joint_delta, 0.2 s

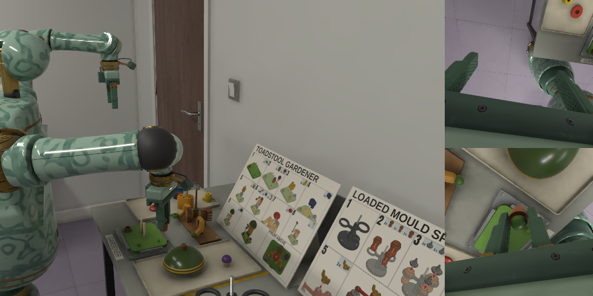R joints 109 28 -112 110 -112 83 -86, 440 -97 107, 1 1 -100, -61 -79 -1, 26. L joints 13 131 5 108 164 -103 49, 379 414 368, 1 0 -100, 0 -100 0, 110. Torso joints 292. Base. Camera 194 -1164 654, 35 89 -29, 93 -37 1

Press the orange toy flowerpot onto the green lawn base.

R473455505553461492605490 B500500500
